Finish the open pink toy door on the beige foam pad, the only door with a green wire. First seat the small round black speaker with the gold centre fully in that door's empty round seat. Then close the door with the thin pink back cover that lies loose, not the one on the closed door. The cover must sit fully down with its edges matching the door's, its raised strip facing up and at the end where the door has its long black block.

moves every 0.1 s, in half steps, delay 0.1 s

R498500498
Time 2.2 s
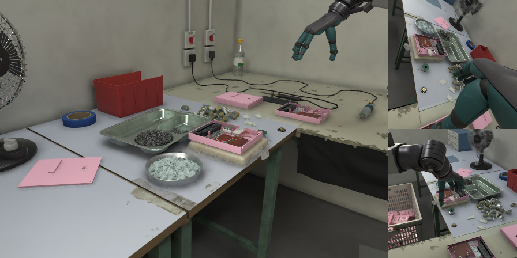C522 R597534492500600500401500488093t515490622i521603619m504605623r487605619l472601598e631487474

R498504498
R498516498e502516500
R498530500e502530500
R498542500e502544500
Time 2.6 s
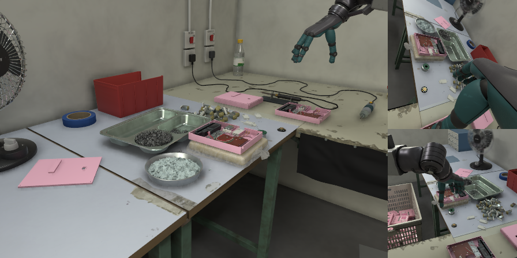C522 R597537492500600500401500488093t515490622i521603619m504605623r487605619l472601598e631491474

R500552498e502552500
R500550498e502550498
R498544498e500544500
R498536498e500536498
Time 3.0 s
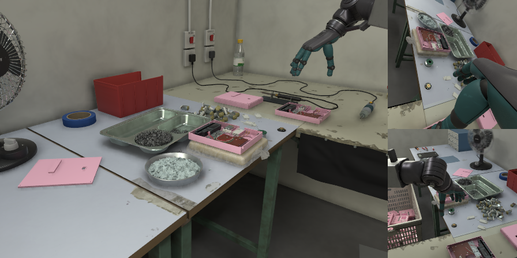C522 R597548492500600500401500489093t515490622i521603619m504605623r487605619l472601598e631502474

R498536498e500538500
R498540498e500542500
R498540498e500542500
R498530500e502532500
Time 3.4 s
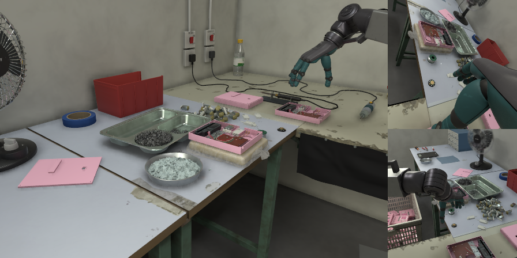C522 R597557492500600500401500488093t515490622i521603619m504605623r487605619l472601598e631511474

R500514500
hold
R498500498
hold
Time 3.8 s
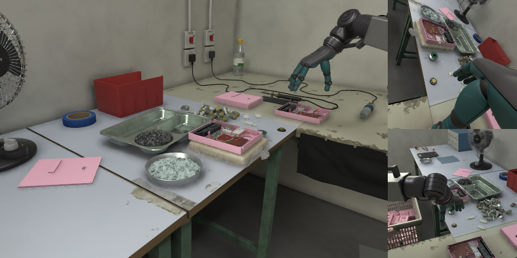C522 R597559492500600500401500488093t515490622i521603619m504605623r487605619l472601598e631513474

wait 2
Rm500498500
Ri498500500m500480500r500490503l500497501
Ri496500500m500457492r500466500l501481506
Ri495500499m502441473r502439482l505453501
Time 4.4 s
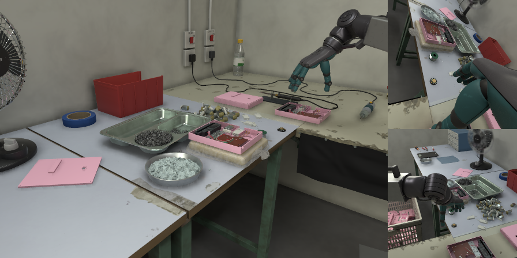C522 R597559492500600500401500488089t515490622i519603619m504585623r487593622l472596601e631513474

Rm502454468r503442465l509439479
Rm502476477r505462460l509452470
Rr503485474l507477472
Rm500496493l503494486
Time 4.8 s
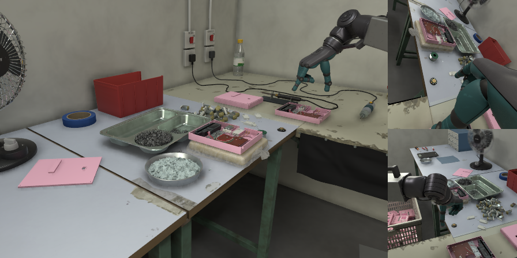C522 R597559492500600500401500488066t515490622i516603619m506539592r491532582l481533575e631513474

Rt500501500i500499500r500498495l502499493
R497502494500506498500t500504500i500496501
R495506490499514494500t500508500i499494502r500500498
R495510486501522492500t500510500i499492502
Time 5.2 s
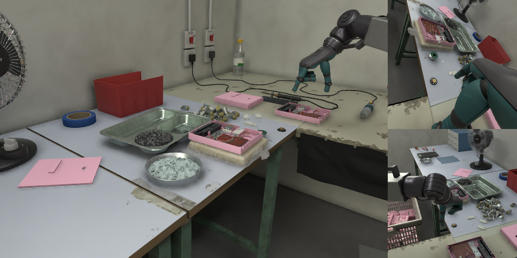C522 R597560491502600500400502494059t515494622i516600620m506536587r491531579l482533570e630513472

R492512483501530492500t500510499i499491502
R492512481501534494500t500510495i500493501
R492512483503534494500t500511488i500492495
R492514483504536496500t500510487i500491490
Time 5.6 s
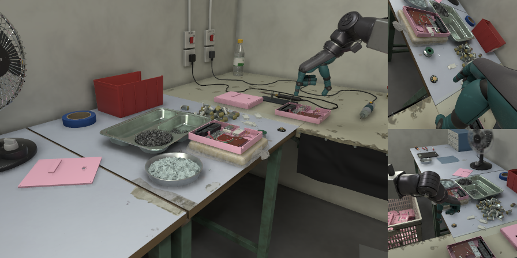C522 R596562487507600500402507518040t515508617i515590621m506536587r491531578l482533570e628515463

R490514483502536496500t501510489i501490485
R492512485502536496500t501509493i501490488
R491512487502536498500t502510495i502490493
R491510487500534498500t501510497i501490497
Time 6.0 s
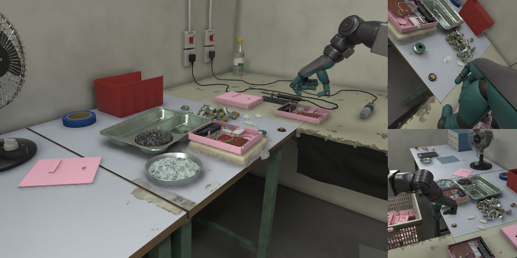C522 R594566484509600498412509547019t517522605i517575606m506536587r491531578l482533570e626517453

R491506489498534496500t501511499i501491499
R491504491496536496500t500509500i501490500
R491502491496536496500i500495500
R491500491496534496500i501495500
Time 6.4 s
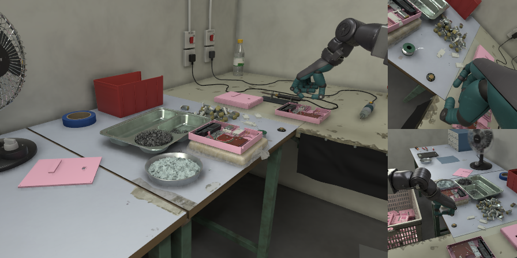C522 R593567482510599492426512566005t517531604i518566605m506536587r491531578l482533570e621517448

R491498493498534496500t500498499
R491500495500536498500t500499499
R491500495502536500500t500497500i500499499
R489500495502536500500t501503499i501495497m501500498r500500498l501499499
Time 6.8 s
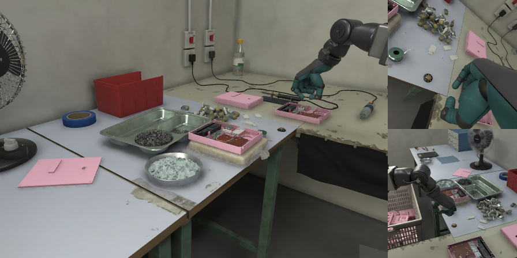C522 R591567481508599489447514584004t517531604i518564605m506536587r491531578l482533570e617517443

R490500497502536502500t501501500i500500499m501500500r500500499l500500501
R490500497504534502500t500502499i500498499l500500501
R492500497506534503500t499500500i499502501m500500501
R490500499508536503500
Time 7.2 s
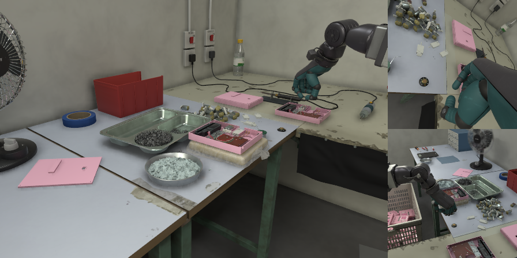C522 R589567480503599490471510595001t518532603i519562604m507536587r491531578l481532570e613518439

R490498501508536503500t500500501
R486498501506534501500
R486500501506534501500
R484506504504536500500
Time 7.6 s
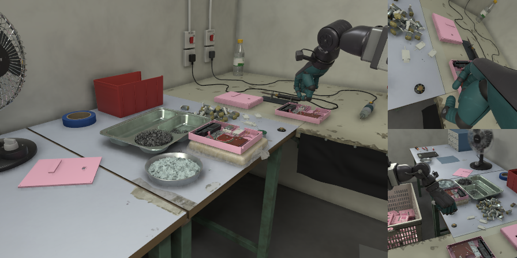C522 R586567481499600495501505600002t518532604i518563604m507536587r491531578l481532570e606519436

R485514506504536498500
R483534506504536498500
R483558506504534498500
R483568506504528498500
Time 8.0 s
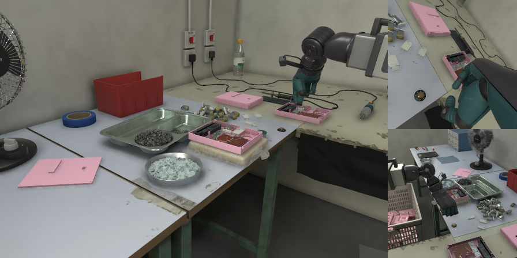C522 R583576483499600498527502596002t518532604i518563604m507536587r491531578l481532570e597525437

R485568506506522497500
R490546503504514498500
R496518500
R498502498
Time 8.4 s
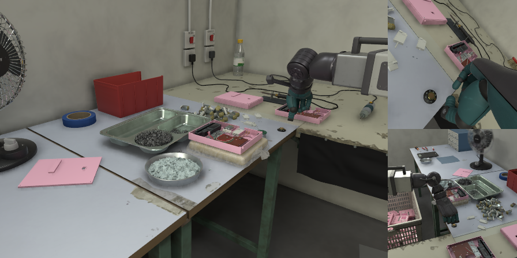C522 R582584484500600500535500594002t518532604i518563604m507536587r491531578l481532570e592534438

hold
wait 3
R496500498
hold
hold
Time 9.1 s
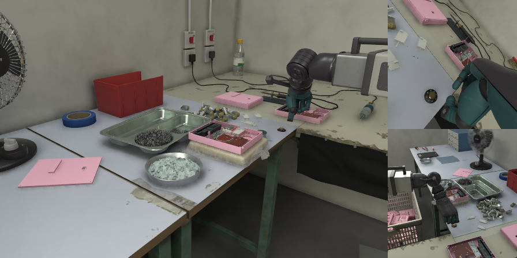C522 R581584483500600500535500594002t518532604i518563604m507536587r491531578l481532570e592534437

R484512500
R470526499
R472534501
R482534500
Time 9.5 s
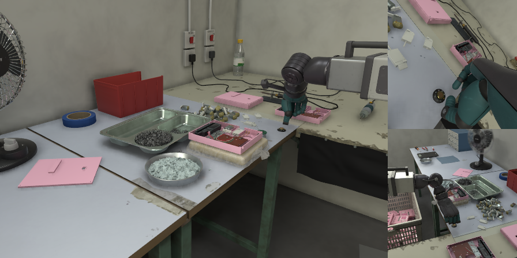C522 R577589483500600500535500594002t518532604i518563604m507536587r491531578l481532570e588538438

R492528499
R498520498
R500512500
R498504500
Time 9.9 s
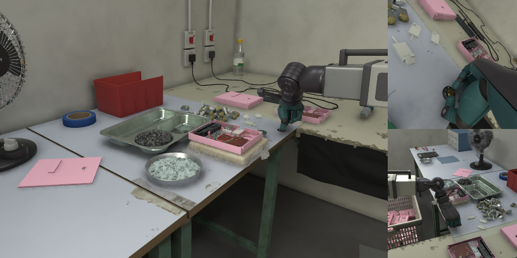C522 R576594483500600500535500594002t518532604i518563604m507536587r491531578l481532570e587542438

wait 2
Rt500502500i500499500
Rt500505500i501496500
hold
Ri501495499
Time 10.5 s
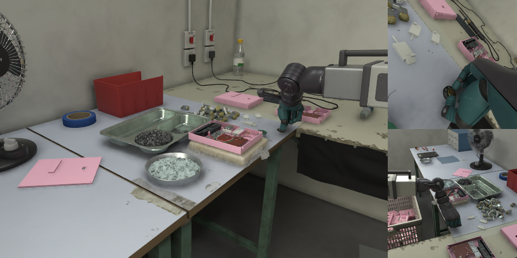C522 R576594484500600500535500594000t518535604i519561605m507536587r491531578l481532570e587542438

Rt500500499i500499499l501500500
Rt500502497i500497497m500499497r500499496l501499497
Ri500497498m500498496l502499496
Rt500504498i500496498m500498496r500499496
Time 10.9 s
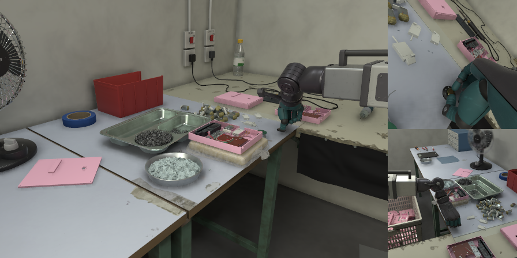C522 R576594484500600500535500594000t518536603i519559603m507535584r492531575l482531567e587542438

Rm500498496r500499496l502500496
Rm500498496r500499496l501499496
Rm500498496r500499496
Rm500499496r500499496l501500497
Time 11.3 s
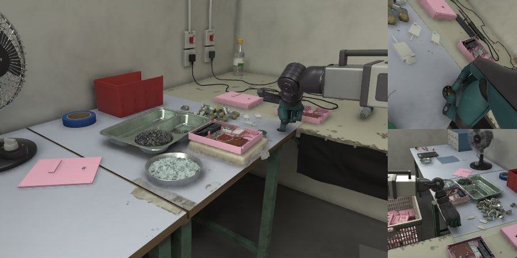C522 R576594484500600500535500594000t517536604i519559603m507533580r492530572l483530563e587541438

R498498500m500499496r500499496l501500497
hold
R500496498i501496498m500500497r500500496l500500498
R500492498
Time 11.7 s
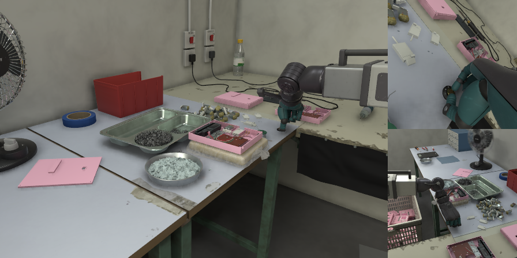C522 R576593483500600500535500594000t517536604i519559603m507532576r492529568l483530560e587541438

R498476500
R496458500m500500498r500500497
R496434496
R491420491
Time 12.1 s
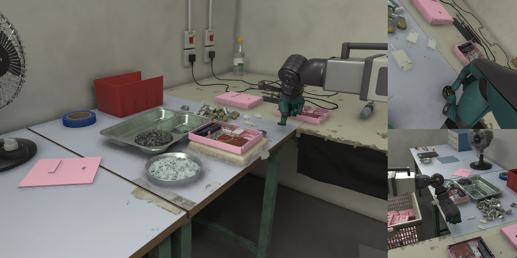C522 R576584483500600500535500594000t517536604i519559604m507532574r492529566l483531558e587534438

R468432467
R442456444
R428480429
R423496422
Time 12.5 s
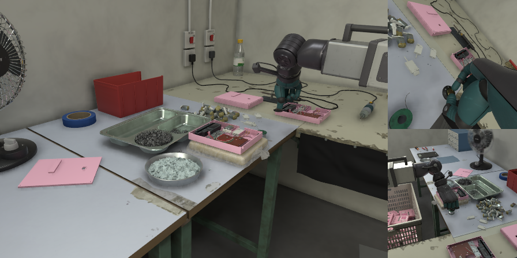C522 R565573473500600500535500594000t517536604i519559604m507532573r492529566l483530558e578525429

R421500420
R421500422
R421502422
R424504425
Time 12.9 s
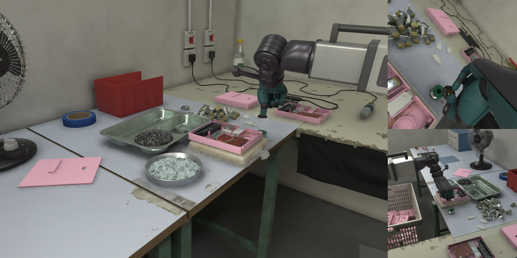C522 R549573455500600501535499594000t517536604i519559604m507532573r492529566l483530558e564525415

R439514440
R457522456
R478516478
R491506493
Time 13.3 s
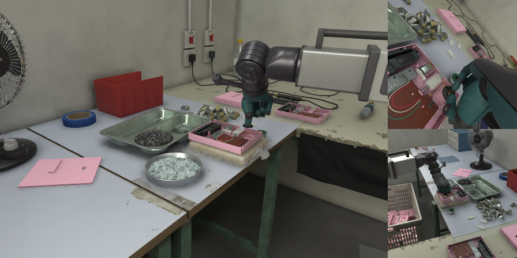C522 R539576446501600500535499594000t517536604i519559604m507532573r492529566l483530558e556527408

hold
hold
Rl501500502
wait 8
R500506500504500496500
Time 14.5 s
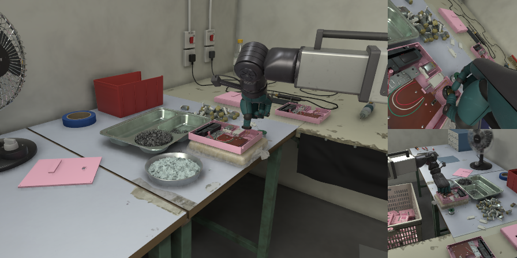C522 R539576445500600500535500594000t517536604i519559604m507532573r492529566l483530559e556527408

R500512502509500489500
R500518500510500485500
R502522498510500485500
R500520500511500487500
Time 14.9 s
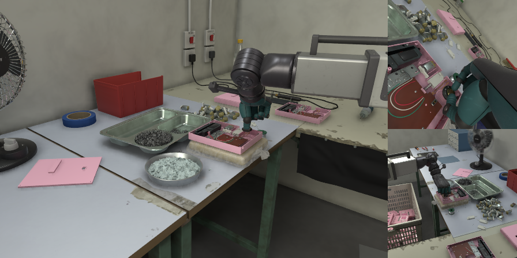C522 R540580446510599507534490593000t517536604i519559604m507532573r492529566l483530559e552533405

R498516500509500489500
hold
hold
hold
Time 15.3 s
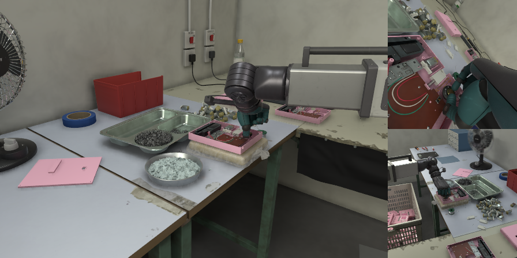C522 R540582446514598511534485593000t517536604i519559604m507532573r492529566l483530559e550536404

R500506498
R502510498
R500510500
R500508500
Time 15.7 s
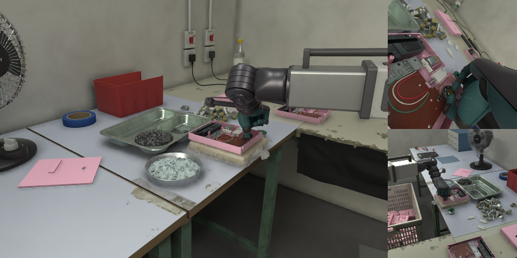C522 R540584446514598511534485593000t517536604i519559604m507532573r492529566l483530559e551537404

R498504498
hold
R496500498
R496500498496500502500
